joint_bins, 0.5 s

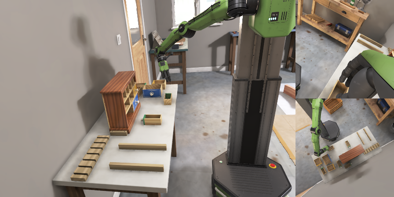R joints -64 49 23 86 48, -133 -569 163, 1 19 -98, 99 14 4, 22, tips 15 28 125, 23 66 125, 6 65 125, -10 40 66. Torso joints 862. Base. Camera 1217 -346 663, -87 -26 -42, -23 97 -11

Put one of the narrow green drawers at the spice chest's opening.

128 128 128 128 128 60 128 128 128 128 128 128 128 128 128 128 128 128 108 128 128 128
